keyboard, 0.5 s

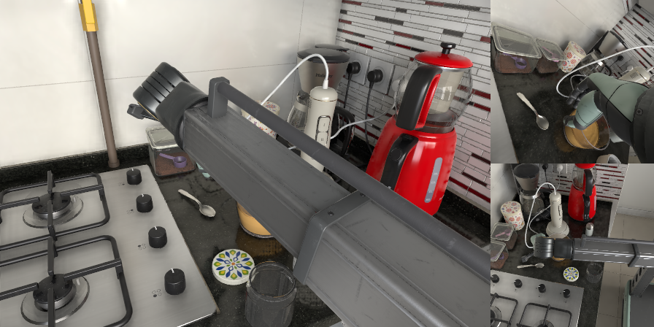R -51 365 609, 11 99 5, 47 -10 88, 25, tips 15 27 124, 24 67 126, 6 67 125, -10 40 66. Camera 493, 2 50 86, 100 -4 0

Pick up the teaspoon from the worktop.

> a41 f59 w42 i1 e14 j7 x1
